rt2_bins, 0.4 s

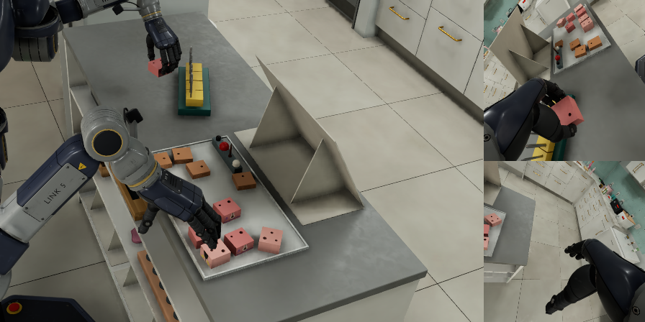R 468 -362 362, 0 0 -100, 100 0 0, 96, tips 15 -12 123, 21 106 124, 4 106 125, -13 107 122, -28 104 102. L 345 553 132, -1 0 -100, -67 75 1, 47, tips 15 -17 124, 21 -79 126, 4 -79 125, -12 -78 122, -28 -75 109. Base. Camera 505 -1142 1151, 6 78 -63, 100 0 9

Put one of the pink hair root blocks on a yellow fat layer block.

0 128 128 128 128 128 128 0 128 128 128 128 128 128 128 128 128 128 128 128 128 128 128 153 122 144 128 128 185 169 128 130 128 128 127 129 128 128 128 128 128 128 128 128 128 128 128 128
